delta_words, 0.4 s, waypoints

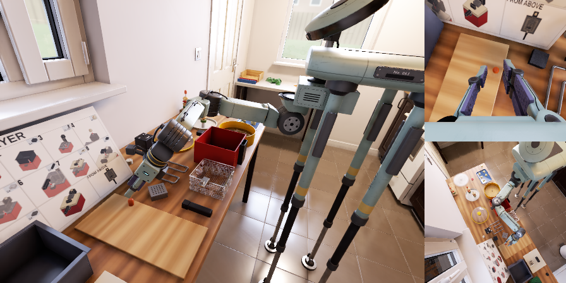R -219 459 502, -56 83 6, 11 0 99, 32. Base. Camera 546, 3 48 88, 100 -7 0

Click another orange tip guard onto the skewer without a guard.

R left 15 down 46 away 2 tipaway 0 close 3 B500500500
